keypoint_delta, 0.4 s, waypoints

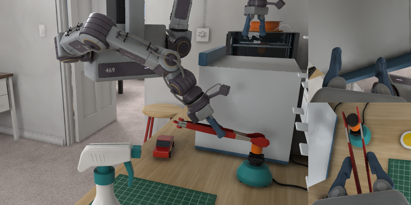R 193 295 778, 62 78 -3, -5 0 -100, 29. L 368 23 1071, 0 100 0, -89 0 -45, 72. Base. Camera 451, 0 26 96, 100 -1 0

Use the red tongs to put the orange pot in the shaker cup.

R501517499500500492501500510 L500500500 B500500500
